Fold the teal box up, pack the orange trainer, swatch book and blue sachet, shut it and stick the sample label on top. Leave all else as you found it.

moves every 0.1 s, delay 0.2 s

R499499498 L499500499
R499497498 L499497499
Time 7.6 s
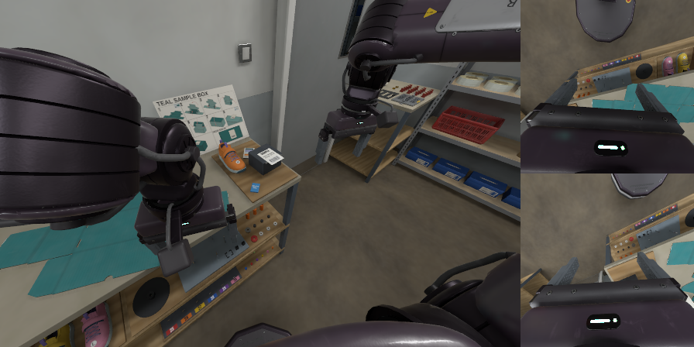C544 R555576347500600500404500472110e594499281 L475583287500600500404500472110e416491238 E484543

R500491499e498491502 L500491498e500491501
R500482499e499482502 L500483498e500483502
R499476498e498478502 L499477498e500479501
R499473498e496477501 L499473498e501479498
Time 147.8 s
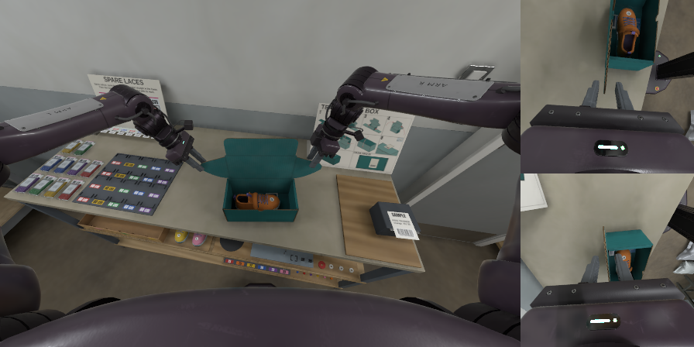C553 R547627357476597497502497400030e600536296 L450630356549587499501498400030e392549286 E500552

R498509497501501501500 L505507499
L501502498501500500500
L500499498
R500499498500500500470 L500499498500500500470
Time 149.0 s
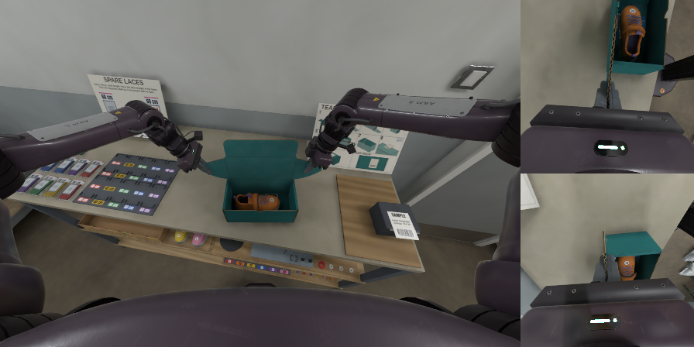C553 R546634356475597500500500400002e601538296 L453636356549587500501500400002e393551287 E500552

R499500489500524500500 L502499484501476500500
R497500485501531500500 L505499479501469500500
R495500484500535500500e511505492 L508499478500466500500
R492500485500538500500 L512499479500463500500e487504480
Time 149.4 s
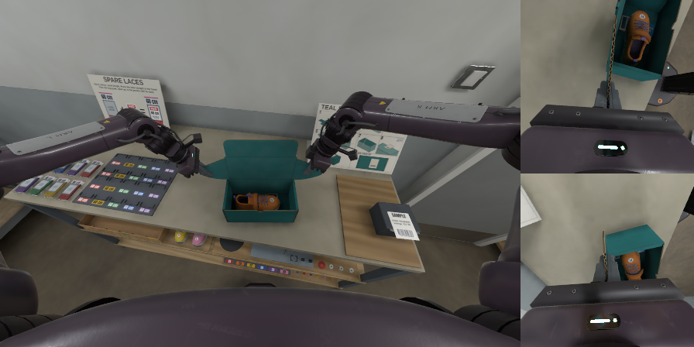C553 R545634352477597508470501405002e607540292 L454636350546587516531501405002e385554277 E500552

R490500487500540500500 L515500481500461499500e495503491
R489500488500540500500 L518500484500460499500e505502506
R488500490500539500500 L520500486500461499500e514504520
R487500493500537500500 L521500488500464500500
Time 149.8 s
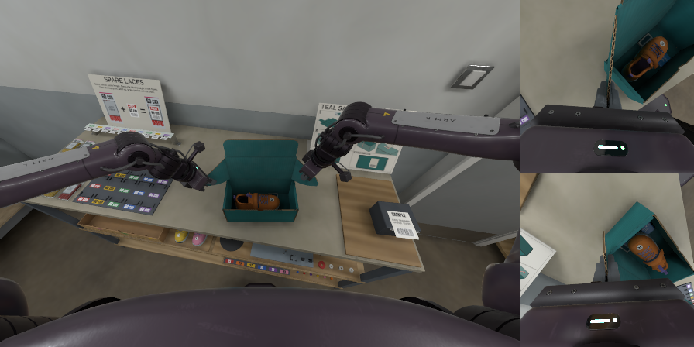C553 R541634347485597520421501439002e609542292 L460636343529587540580501440002e381556272 E500552

R487500494500535500500 L520500491500467500500
R488500496500530500500 L518500495500471499500
R490500497501524500500 L516500497501476499500
R494500498501517500500 L512500498501483499500
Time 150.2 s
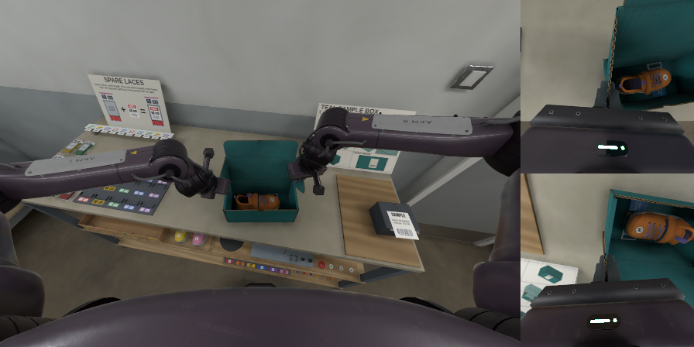C553 R535634345497597526401500488002e601544298 L468636339506586550599500489002e393558288 E500552

R496500498501511500500 L508501498501490499500e521494516
R498502496505505500500 L504503497505496500500
R499504494509501500500e502502499 L501505495509500500500
R500506493513499500500e505501497 L500509494513502500500
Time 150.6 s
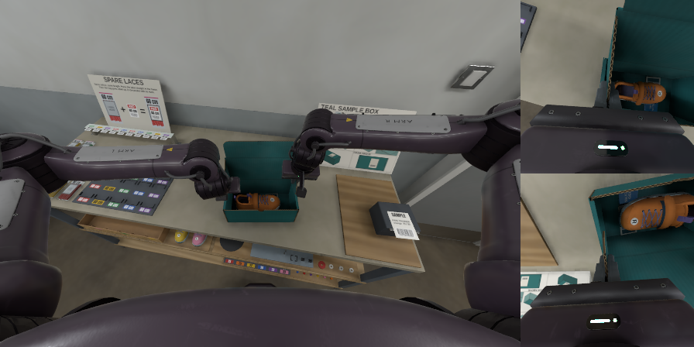C553 R533635343501595532400499506002e598545300 L471637338496583556600499507002e403557296 E500552

R500508492516498499500 L500511494516502500500
R500509492517498499500 L501512494517502500500
R500508493515498499500e504516498 L500511494515502500500
R500504495508499500500e504513498 L499506496508501500500e503487504
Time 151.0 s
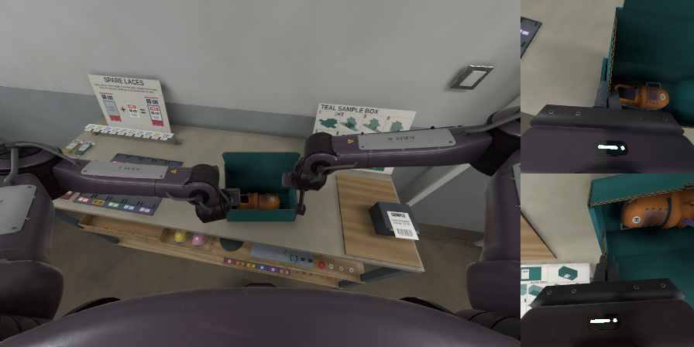C553 R533638341501585552400498504002e600547299 L471641337497568573600499505002e401562294 E500552

R500501498 L500502498e501495501
Le500498501
R499500499500500500500
hold
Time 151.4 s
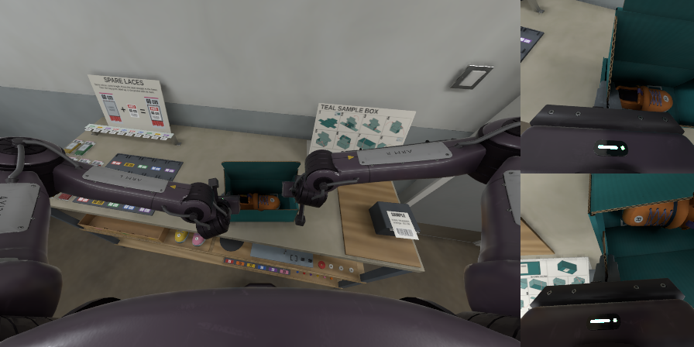C553 R533639341500581559400498503002e601550298 L471643336498563578600499504002e402559295 E500552

R500499499
R500499499500500500524
hold
hold
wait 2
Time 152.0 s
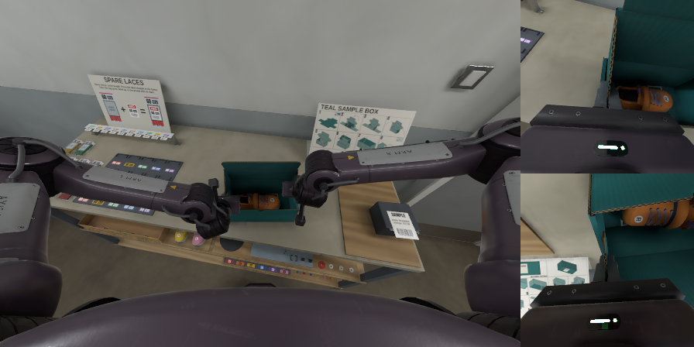C553 R533639341500581559400498503016e601550298 L471643336498563578600499504002e402559295 E500552

hold
R500498498
R500492494
R501484489499499500514
R504473483498496499500
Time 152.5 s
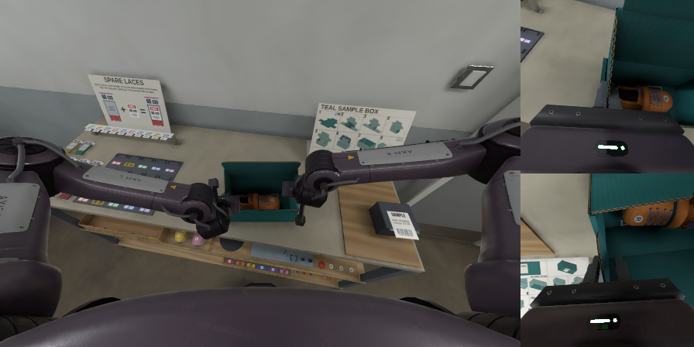C553 R534639340501581559400498503026e602550298 L471643336498563578600499504002e402559295 E500552

R511465481496492498500
R524463488490483496500e540480460
R536464496484474495539e546484446
R540465504481467494500e535490453
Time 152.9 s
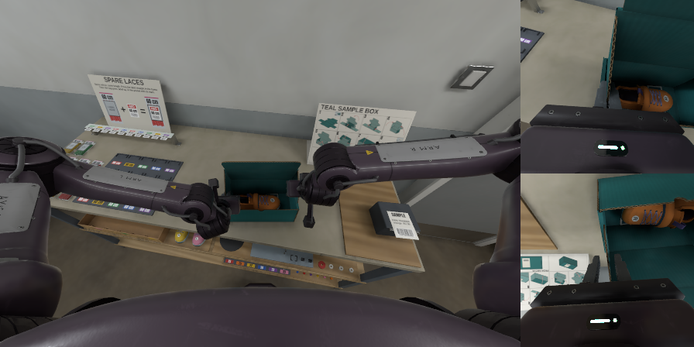C553 R537626333497584554400500493040e613542288 L471643336498563578600499504002e403559295 E500552

R538467510481463494500e515491475
R523474521485460493500e495486504
R505482531490458493500e477479526
R494487537493457493500e463472536
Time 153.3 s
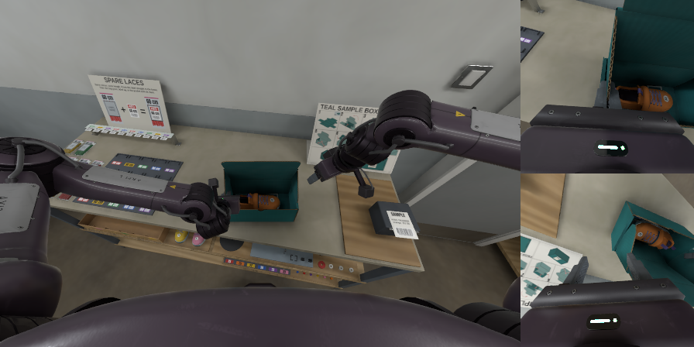C553 R553612337485596525417501445072e620538277 L471643336498563578600499504002e401559296 E500552

R487489537495459494500e454470538
R473491527497468494500e449473535
R458492516499477494500e447480531
R445493507500485495500e447488527
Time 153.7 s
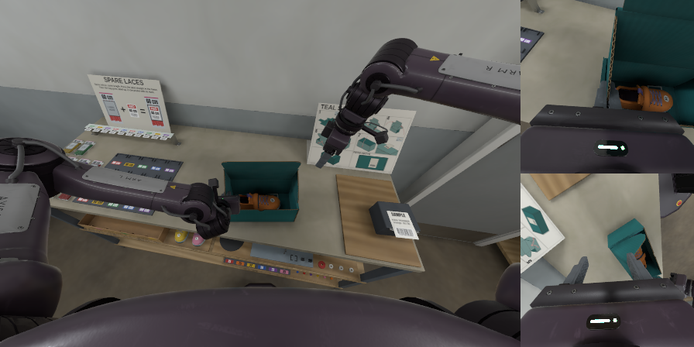C553 R550606353485599505466499406072e601525291 L471643336498563578600499504002e402559295 E500552

R436495502500490496500e444493525
R432496500500492496500e437491519
R433496499500492496500e432491513
R434495500500492496500e429497509
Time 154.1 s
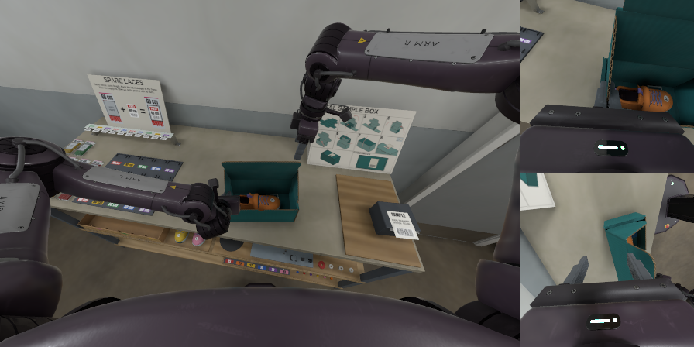C553 R525604356492600500488499401072e576520301 L471643336498563578600499504002e402559295 E500552

R436495499500493496500e429503504
R450498493500494497500
R467500487500496498500
R485502484
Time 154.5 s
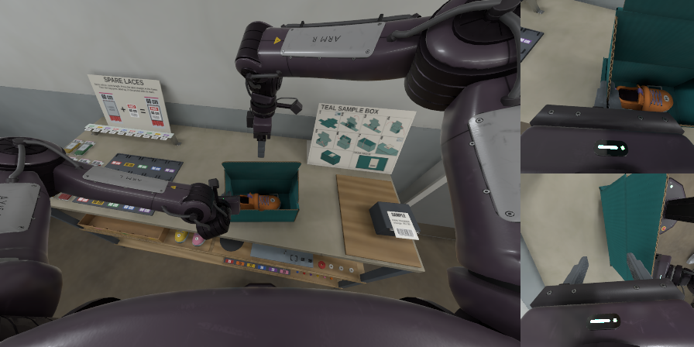C553 R496602355499600499499499400072e549519302 L471643336498563578600499503002e403559295 E500552

R497504482
R502508483
R502511483
R501514484500499500500
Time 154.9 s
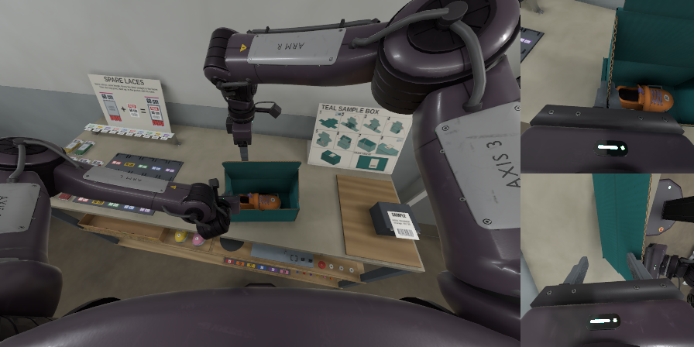C553 R490604349500600500501500400072e549519303 L471643336498562578600499504002e403559295 E500552

R501518486
R502521488
R502522489
R502523492
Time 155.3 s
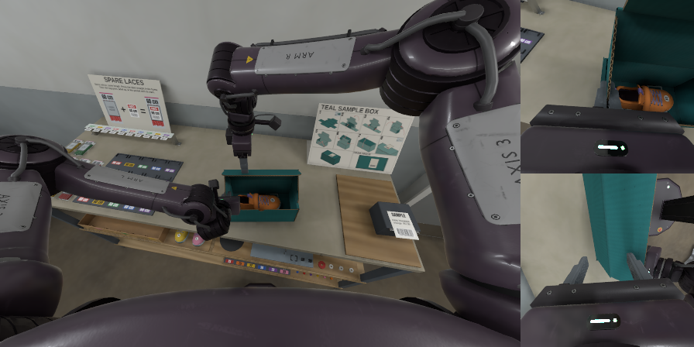C553 R490610343500600499502499400072e552522305 L471643336498562578600499504002e403559296 E500552

R502523494
R502522498e496509503
R502520501500500500485
R501516502497500500500
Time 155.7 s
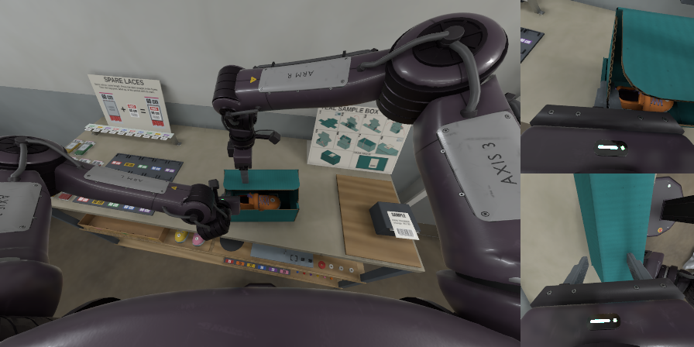C553 R490619340499600499502499400072e552526306 L471643336498562578600499504002e403559295 E500552

R501513501492500500500
R501512501490500500500
R501511502491500500500
R501508501495500500500
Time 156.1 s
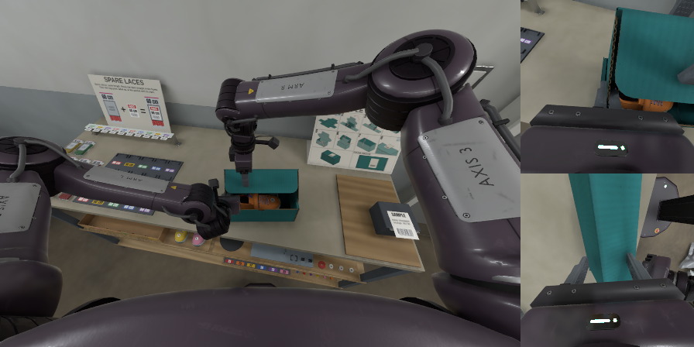C553 R490624341500600491502491400058e548531307 L471643336497563578600499504002e402559295 E500552

hold
R502503498500500500500
hold
hold
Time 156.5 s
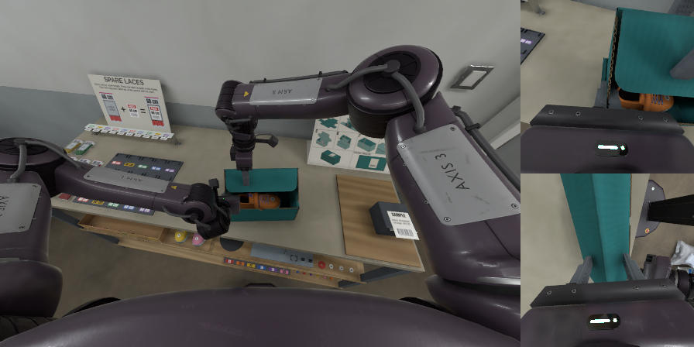C553 R490626342500599484502484401057e545532307 L471643336497562578600499504002e403559295 E500552

L502499498499500499522
hold
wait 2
L501499499
R502502499
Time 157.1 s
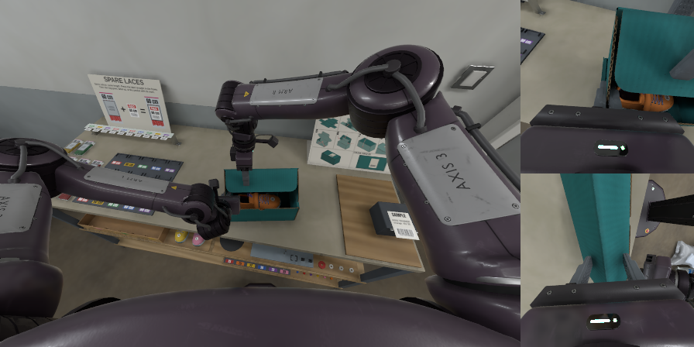C553 R490626342500599484502484401057e546532307 L471643336498562578600499504018e402559295 E500552

hold
hold
L502499496497500500500
L503499489493500500500
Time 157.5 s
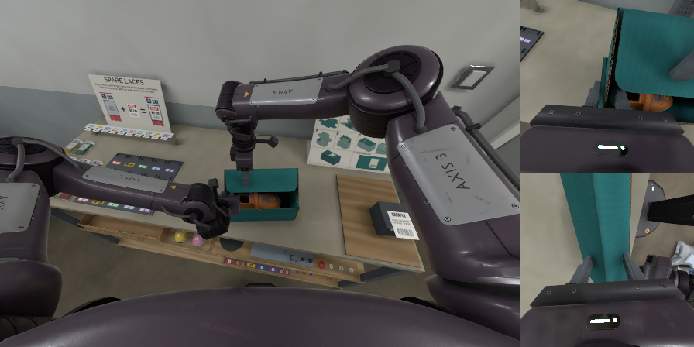C553 R490626342500599484502484401057e546532307 L471643336498563578600498504024e402559295 E500552

L503500481489500500500e493529490
L502499476484500500500e503519498
L501498473482500501500e509500508
L491497476483504504500e497481502
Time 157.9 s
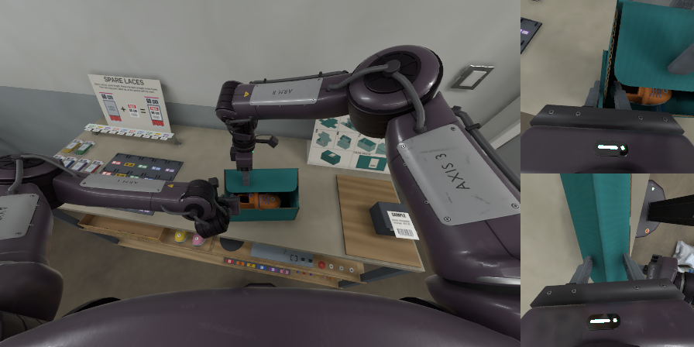C553 R490626342500599484502484401057e546532307 L472643330499573568600498504024e400568292 E500552

L479496481486509506476e478469489
L475497491492515504500e464470470
L478499504498519502500e456484455
L480500511501521500500e458494446
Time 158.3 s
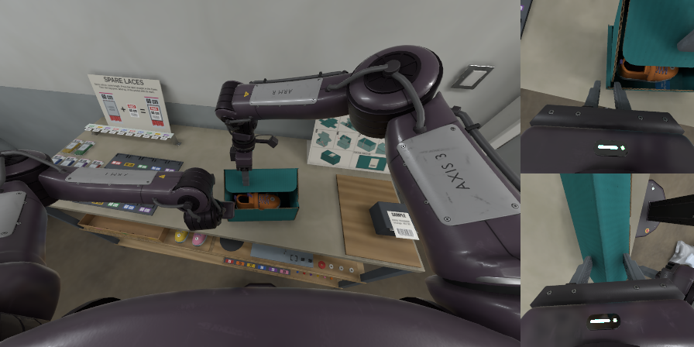C553 R490626342500599484502484401057e545533307 L465642321500587550600504494024e392558286 E500552

L485502514504522497500e465498444
L493504517506524493500e474500451
L497504520506525490500e483500463
L498504523507527488500
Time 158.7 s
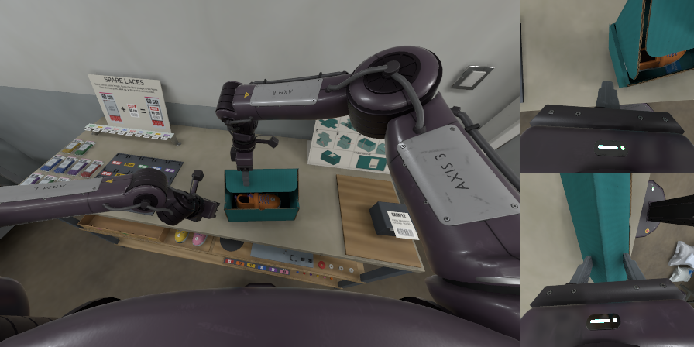C553 R490627342500599484502484401057e546533307 L458644326518585549593503462000e378556264 E500552

L497507527508533486500
L496508529509538484500
L495508528509539484500
L496507526509537485500
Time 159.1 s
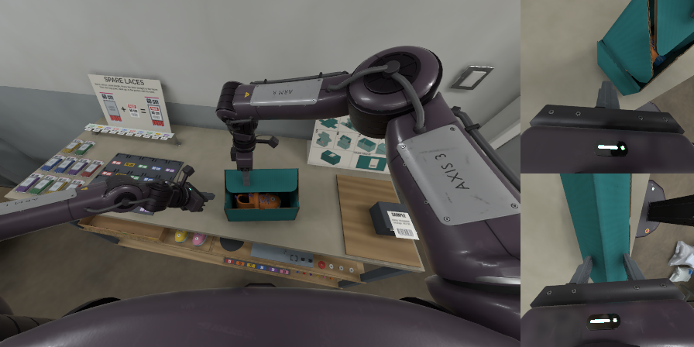C553 R490627342500599484502484401057e546533308 L456646337555573541565494424000e376558260 E500552

L498506524508533486500
L500506522506529488500
L508506524505523490500
L522507527503515494500
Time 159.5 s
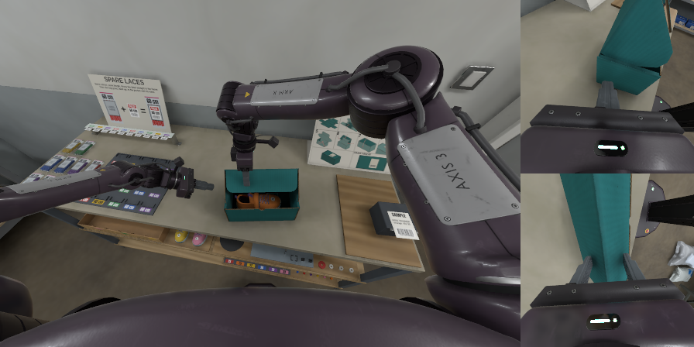C553 R490627342500599484502484401057e547532307 L454650349583554510515496401000e388564279 E500552

L536508524502508497500
L548508514
L550509504
L544507498
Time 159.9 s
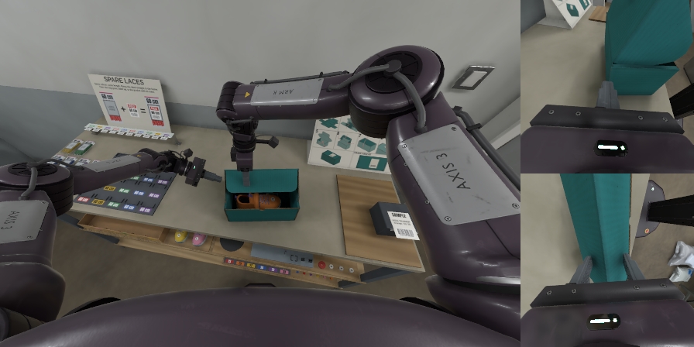C553 R490627341500599484502484401057e546532307 L465654360588546494494500400000e405572293 E500552

L533505496
L521503496
L511501496
L505500498
